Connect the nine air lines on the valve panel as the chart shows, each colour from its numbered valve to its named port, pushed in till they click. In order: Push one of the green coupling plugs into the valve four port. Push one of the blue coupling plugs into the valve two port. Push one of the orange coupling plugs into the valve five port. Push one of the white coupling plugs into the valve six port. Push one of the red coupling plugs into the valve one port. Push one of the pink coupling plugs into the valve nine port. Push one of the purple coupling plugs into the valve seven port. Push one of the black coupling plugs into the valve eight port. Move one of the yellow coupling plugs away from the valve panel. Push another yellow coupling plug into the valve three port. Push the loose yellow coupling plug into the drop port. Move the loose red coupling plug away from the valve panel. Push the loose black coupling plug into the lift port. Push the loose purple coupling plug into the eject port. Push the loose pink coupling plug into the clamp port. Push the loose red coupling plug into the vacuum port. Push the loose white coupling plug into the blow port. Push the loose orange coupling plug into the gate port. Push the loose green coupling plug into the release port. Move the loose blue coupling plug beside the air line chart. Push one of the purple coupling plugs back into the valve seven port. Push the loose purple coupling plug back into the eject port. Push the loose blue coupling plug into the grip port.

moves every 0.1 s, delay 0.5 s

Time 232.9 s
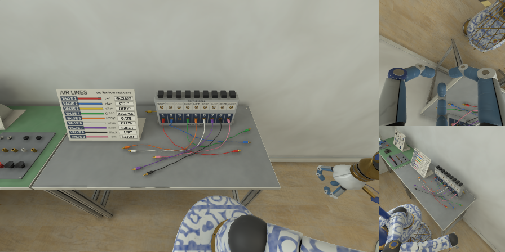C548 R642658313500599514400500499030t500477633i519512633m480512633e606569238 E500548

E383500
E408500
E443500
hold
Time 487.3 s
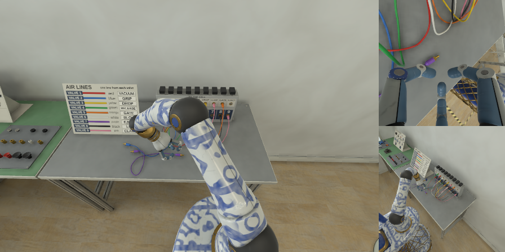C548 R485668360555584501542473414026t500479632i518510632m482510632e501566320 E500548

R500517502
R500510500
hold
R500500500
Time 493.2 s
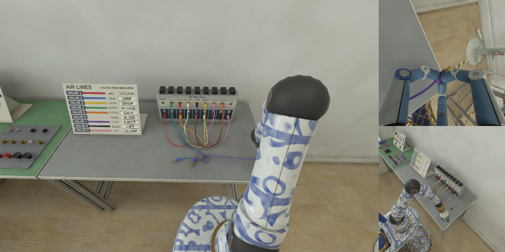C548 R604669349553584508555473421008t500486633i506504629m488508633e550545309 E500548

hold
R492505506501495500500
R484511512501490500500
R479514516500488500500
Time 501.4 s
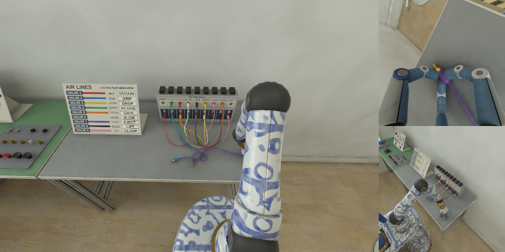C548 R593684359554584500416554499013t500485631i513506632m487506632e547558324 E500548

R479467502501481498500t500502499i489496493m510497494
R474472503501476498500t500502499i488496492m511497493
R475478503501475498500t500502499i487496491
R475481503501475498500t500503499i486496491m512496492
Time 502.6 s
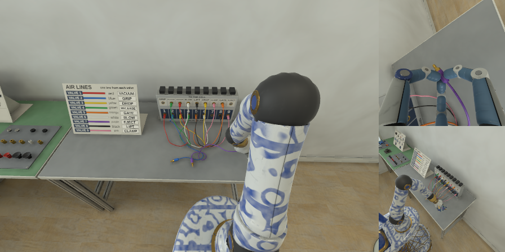C548 R574661362547581535434559453009t500489629i513505633m488505632e539540300 E500548

R467506523507476499500t500501501i483496487
R468506523509476499500e520510520
R469506522510477499500e528514523
R475505518511480500500e531515523
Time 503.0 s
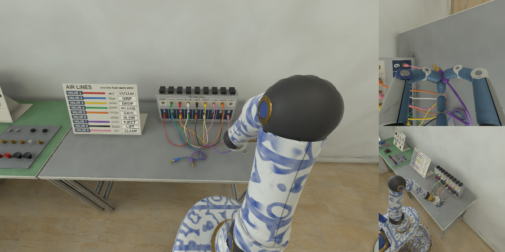C548 R562656366534578552457562434009t500489629i513505633m488505632e539536293 E500548

R482504513511485500500e528516520
R490502507508492501500i483496487
hold
Rt500500502
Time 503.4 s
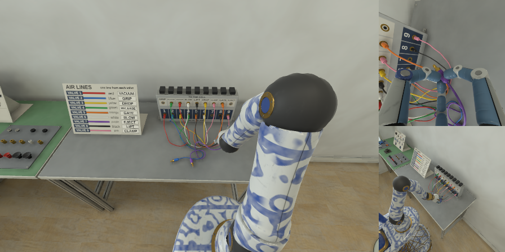C548 R548658375517572567484569430009t500489629i513505633m489506632e543539299 E500548

R501500500501500500500
Rm516496488
hold
hold
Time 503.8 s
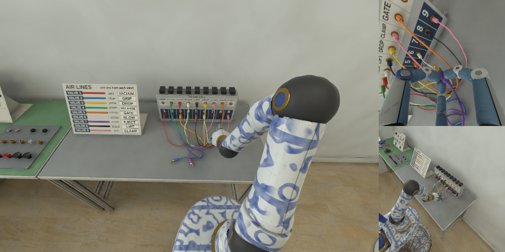C548 R540659381502563578499578437009t500489629i513505633m489506632e552544306 E500548

Rt500499502i482497486
R500501505499500503500
R499504514498500507500e517507505
R499505520497499509500t500499503e527511507
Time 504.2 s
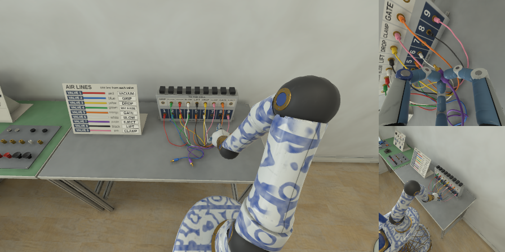C548 R540659381501561579499579439009t500489629i513505633m489506632e553545306 E500548

R499505522497499510500e530514507
R498506522497499510500t500499502e530516508
R498507523497500509500e528519509
R499508523498500506500m516497488e524519510
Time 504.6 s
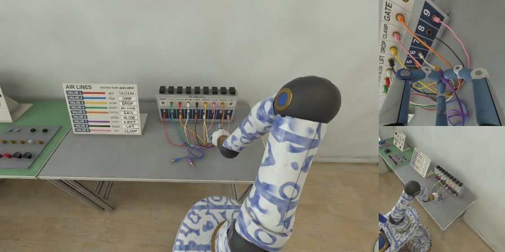C548 R540660383500562578497578438009t500489630i513506633m488506632e554545307 E500548

R499509522t500507495i485493489m514493490e519520512
R499509521500500502500e515520513
R499510520e512520513
R499509521e510519513
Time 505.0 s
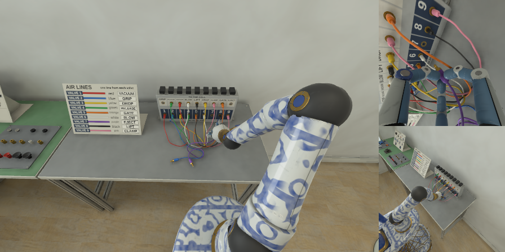C548 R538663392491565575487574434010t500488631i512506633m488506632e565551310 E500548

R498508522t500504499e508518513
R499505521i485493490e504515511
R500503520e499511509
R501500516e497506506
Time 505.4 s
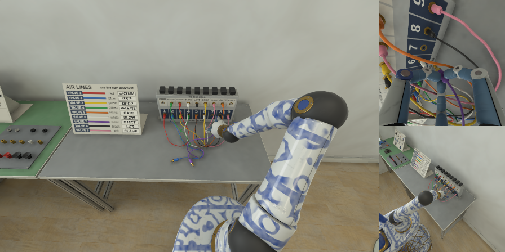C548 R538667401488566574483572433008t500490629i512505633m488505633e573559315 E500548

Rt500502500i486494490m513494491e498502503
R500499502i487495491m512495492
Rt500501501i488495492
Ri489496492m511496493
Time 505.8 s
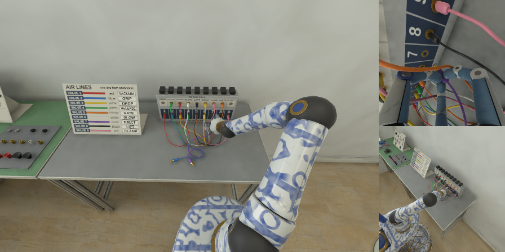C548 R537670410487566574483572433007t500491628i512505633m488505633e575566320 E500548

Rt500500501i489496493
Ri490497493m510496494
Rt500500501i490497494m509497494
Rm509497495
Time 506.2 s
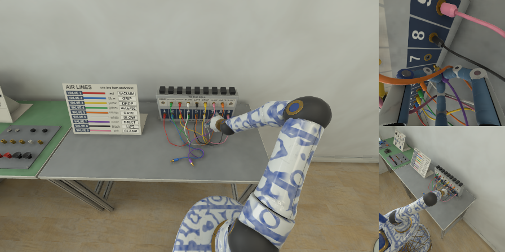C548 R537670413487566574483572433007t500491628i512505634m488505633e575567322 E500548

R501500502501499500500t500499502i491498495
R502501507503496500500m508498496
R503501512505494500500i492498495
R503501514504495500500m507498496
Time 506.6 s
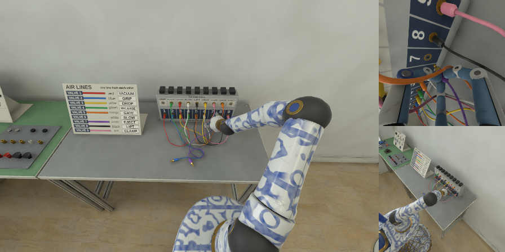C548 R537670413487566574483572433007t500491629i512505634m488504633e575567322 E500548

R501501512503497500500t500499501i493498496m507499496
R500500511t500498502i494499497m506499497
R501499510
R501497508m505499497
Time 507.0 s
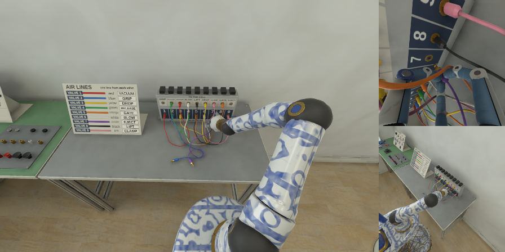C548 R538670415485564575485574434008t500490630i512505634m488504634e576569322 E500548

R500496506
R500496507t500500501i497501498m502501499
R500498507m503501498
Ri497500498m504501498
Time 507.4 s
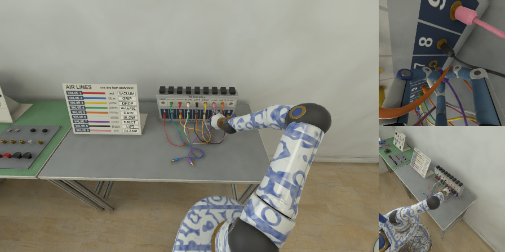C548 R538670420482561577488576437009t500489631i513505634m488504634e580574324 E500548

hold
Ri496498498m505500498
R500500500i496497497
Ri495497497m506500497
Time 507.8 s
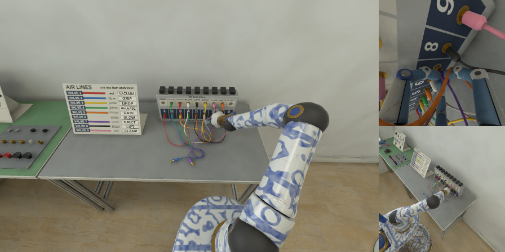C548 R538669423482561577488576437010t500488632i512507634m487505634e579574324 E500548

Ri495497497
Ri494497497
Rm507500497
R500500501502500500500t500505500i498499498m503500498
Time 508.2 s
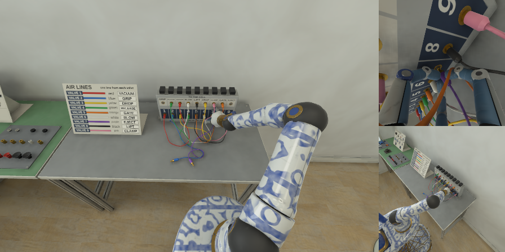C548 R538669423482561577488576437011t500488633i512508634m487506634e578574325 E500548

R500500500508500500500i498499499m502500499
R500500500512500500500t500505500i499499499
R501500500512500500500t500502498i496497497m504498497
R500500500509500500500t500506495i489494493m511494493
R500500501505499500500t500510492i484490488m517491488
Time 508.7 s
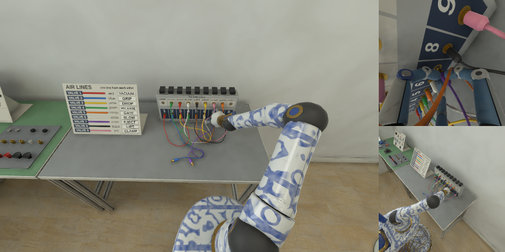C548 R538669423482561577488577437010t500489633i513507634m488506633e578574325 E500548

R500500502t500511492i482489486m519491486
R500500503
R500500505
R500500506m519493486
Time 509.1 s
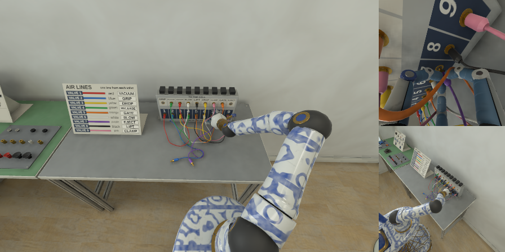C548 R538669423483550585488585448008t500493632i513508633m487506633e585581324 E500548

R500500504i486490489
Rt500507495
hold
R500500502i486491489
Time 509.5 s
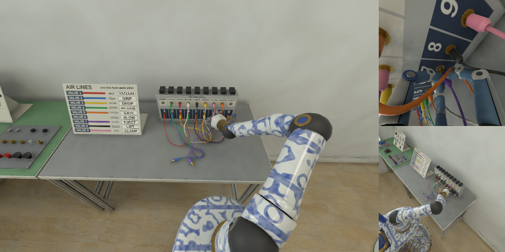C548 R538669423482547586488586450000t500498628i509507632m490502632e587583324 E500548

hold
R500500500500500500500
hold
hold
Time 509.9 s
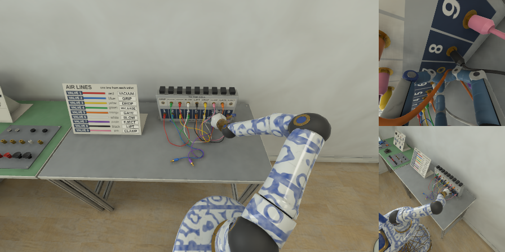C548 R538669424483547586488586451000t500498629i508506631m490502631e587584325 E500548

hold
hold
R500499490
R500498480
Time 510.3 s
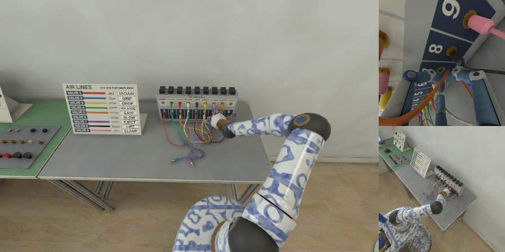C548 R538669424483547587488586451000t500498629i507506631m490502631e587584325 E500548

R499497474499500500500
R499497473497500500500
R499496473495501500500
R500494473493502500500
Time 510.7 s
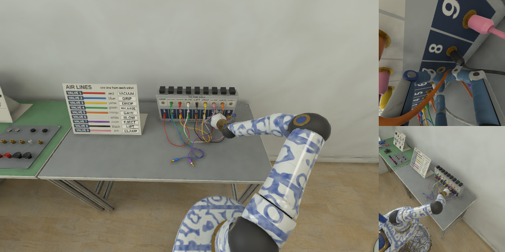C548 R538669424483547587488586451000t500498629i507506631m490502631e587584324 E500548

R499493474492502501500
R499493474491502501500t500506496i488492491m515495490
R500493474491502500500t500502499i494496496m509499495
R500493474491502500500t500498502i499499500m504502499e482469485
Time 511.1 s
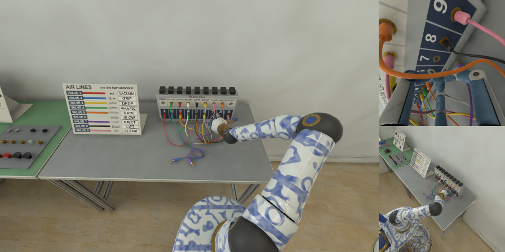C548 R538668413483549585488585449000t500498629i507506631m490502631e589579320 E500548

R500492475493502500500t500497501i500499500m503503499
R501490475495501500500i499500499
R502489475496501500500
R502488476498500500500
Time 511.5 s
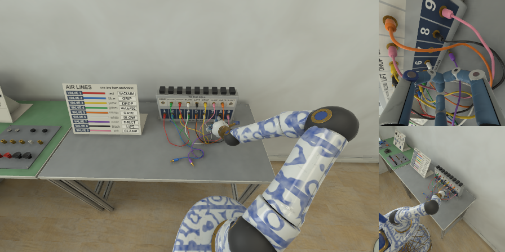C548 R538665402485558580485579440000t500498630i507505631m490501632e586569315 E500548

R502489477i498499499
R503490479
R502494487t500498502i500500501m501501500
Rt500499502i497498500m503500500
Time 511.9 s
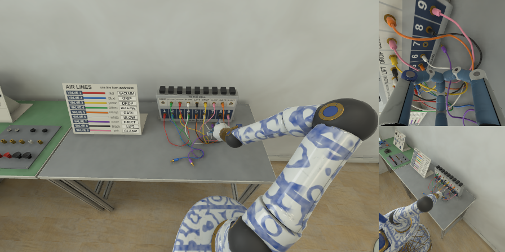C548 R539661391487565575484573434001t500496630i509506632m490504633e581558308 E500548

Rt500500502i497498500m503499500
Ri496497500m504498500
R500499499500499499500t500494500i502501499m498501499
R499498496498493492500t500488500i507504499m493504499
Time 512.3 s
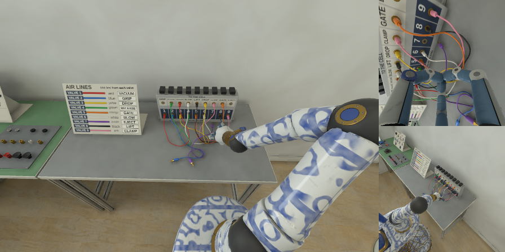C548 R540657382487566574484573433001t500495630i509506632m490505633e580551299 E500548

R497497493496485484500t500484500i511506499m489507499
R495496490493478477500t500487500i511506500m489506500
R495495487492473472500t500493500m493504500
R495494486491471470500
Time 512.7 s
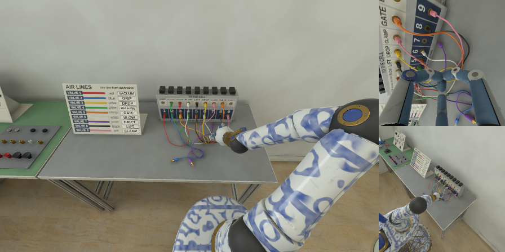C548 R540657381487566574484573433000t500494633i508505634m492505634e580551298 E500548

R495495486491472470500
R495495489492476475500
R496495491494480481500
R497496492495483484500
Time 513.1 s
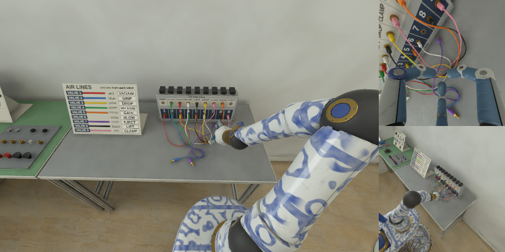C548 R538656378488574567518568429028t500477633i518511633m481511633e570544296 E500548

R497498492495481484500
R493499492494472483500
R492501491493465483500
R491501492492462484500
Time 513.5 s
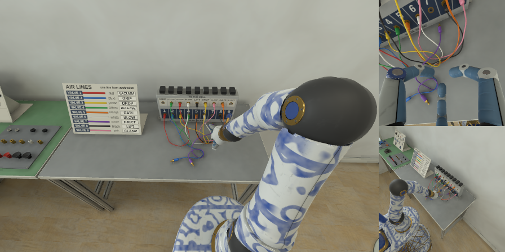C548 R536654373495584554566544439032t500476633i521512633m479512633e547536291 E500548

R488501492491461484500
R488501492491460485500
R488501492492461485500
R488501492492461486500
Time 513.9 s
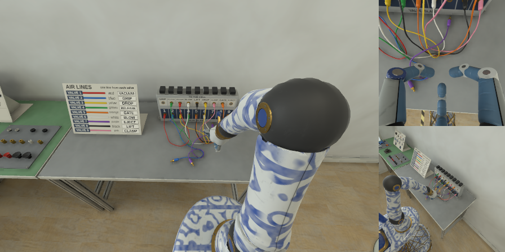C548 R534653369497588547591521465032t500476633i521512633m479512633e536535288 E500548

R487501493492461486500
R488502493493460487500
R488504493494459489500
R488505493495459492500
